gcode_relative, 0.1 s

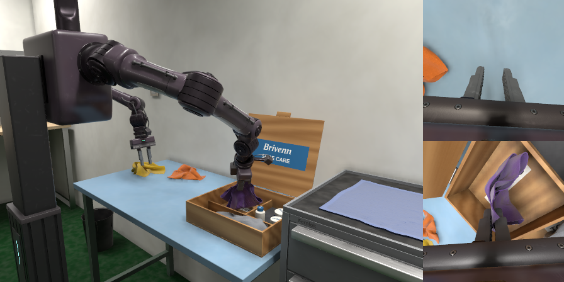R 496 -360 112, 31 36 -88, -59 -65 -47, 4. L 432 169 116, 1 -21 -98, -97 25 -6, 28. Base. Camera -363 -1035 523, 71 68 -21, 69 -72 0

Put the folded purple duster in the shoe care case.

T1 G91 G1 X-2.8 Y-3.4 Z-8.7 A0.0 B-0.3 C0.5 S0.3
